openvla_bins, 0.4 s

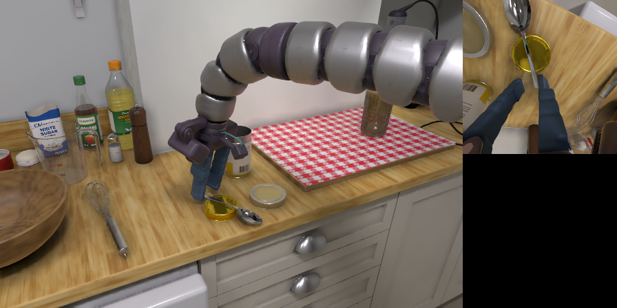R -78 94 828, -19 82 54, -59 35 -73, 40. Camera 493, -1 -89 -46

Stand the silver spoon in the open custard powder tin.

129 136 134 127 128 128 89
